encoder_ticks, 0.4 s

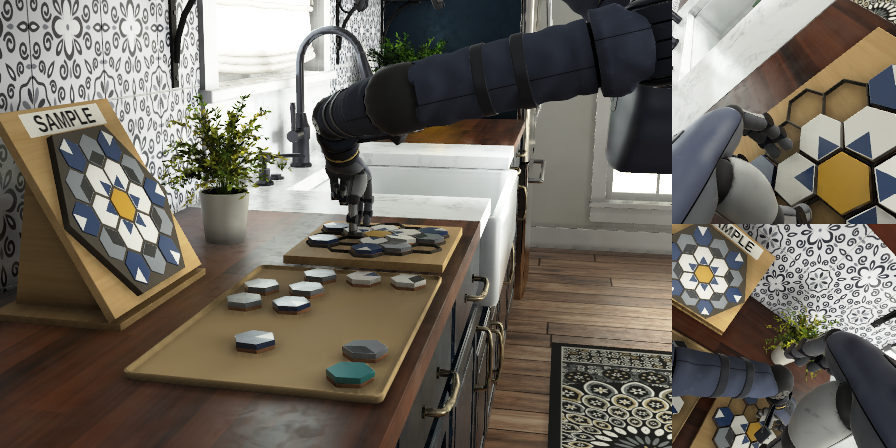R joints 127 14 -84 101 91 -96 87, 440 34 1329, 0 0 -100, 100 0 0, 96, tips 15 -12 123, 21 106 124, 4 106 125, -13 107 122, -28 104 102. L joints 77 3 -92 63 100 -49 -36, 547 -138 955, 0 0 -100, -4 100 0, 55, tips 15 -12 124, 24 -81 125, 6 -82 126, -10 -42 59, -22 -40 54. Torso joints 778. Camera 148 1341 1283, 28 -94 -21, -96 -28 0
3493,2211,1097,3203,3087,953,3041,96,15,-12,123,21,106,124,4,106,125,-13,107,122,-28,104,102,2920,2088,998,2769,3188,1488,1640,55,15,-12,124,24,-81,125,6,-82,126,-10,-42,59,-22,-40,54,778

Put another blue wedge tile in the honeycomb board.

3493,2209,1097,3201,3087,953,3041,96,15,-12,123,21,106,124,4,106,125,-13,107,122,-28,104,102,2941,2182,1019,2871,3191,1459,1648,55,15,-12,124,24,-82,125,6,-82,126,-10,-41,64,-21,-39,58,778
